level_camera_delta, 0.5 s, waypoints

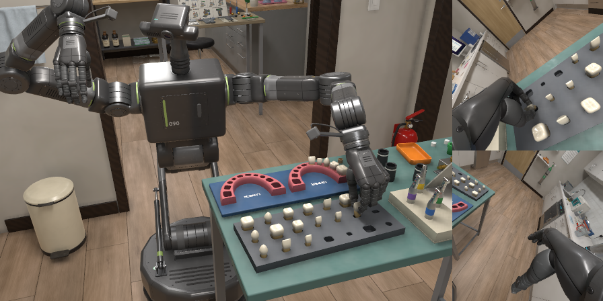R -373 330 971, 0 100 0, 15 0 -99, 96, tips 15 -12 123, 21 106 124, 4 106 125, -13 107 122, -28 104 102. L 291 570 765, 0 100 0, -30 0 95, 2, tips 15 -33 124, 16 -56 125, 6 -44 70, -10 -40 62, -21 -40 56. Base. Camera 617, -2 47 88, 100 4 0

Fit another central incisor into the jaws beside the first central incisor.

R500500500500500500500t500500500 L481450547500500500498t501488496i502511496m500500496r500500496l500499496 B500500500
